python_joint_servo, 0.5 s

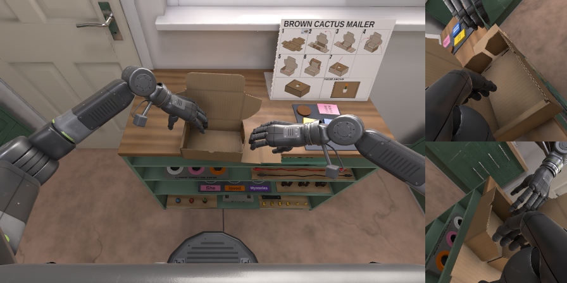R joints 31 61 -47 113 95 -43 -61, 395 -164 879, 26 23 -94, 9 96 26, 59, tips 15 10 125, 21 84 126, 4 84 125, -12 85 122, -28 87 110. L joints 55 33 -58 90 83 -70 -53, 475 86 880, 13 2 -99, 7 100 3, 95, tips 15 8 124, 21 -102 125, 4 -102 126, -12 -103 122, -28 -100 104. Torso joints 321. Base. Head 0 55. Camera 74 -1 1400, 55 0 -83, 0 -100 0
right.servo_j([0.537, 1.058, -0.818, 1.980, 1.661, -0.759, -1.058])
right.gripper.move(0.059)
right.move_thumb(0.015, 0.010, 0.125)
right.move_index(0.021, 0.084, 0.126)
right.move_middle(0.004, 0.084, 0.125)
right.move_ring(-0.012, 0.085, 0.122)
right.move_little(-0.028, 0.087, 0.110)
left.servo_j([0.963, 0.585, -1.020, 1.576, 1.446, -1.230, -0.919])
left.gripper.move(0.095)
left.move_thumb(0.015, 0.008, 0.124)
left.move_index(0.021, -0.102, 0.125)
left.move_middle(0.004, -0.102, 0.126)
left.move_ring(-0.012, -0.103, 0.122)
left.move_little(-0.028, -0.100, 0.104)
torso.move(0.321)
base.move(0.000, 0.000, 0.000)
head.move(-0.001, 0.960)

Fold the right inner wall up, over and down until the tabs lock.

right.servo_j([0.244, 1.119, -0.684, 1.901, 2.099, -0.706, -1.384])
right.move_ring(-0.012, 0.084, 0.122)
right.move_little(-0.027, 0.087, 0.110)
left.servo_j([0.941, 0.582, -1.064, 1.604, 1.358, -1.134, -0.914])
left.move_thumb(0.015, 0.009, 0.125)
left.move_middle(0.004, -0.103, 0.126)
left.move_little(-0.028, -0.102, 0.103)
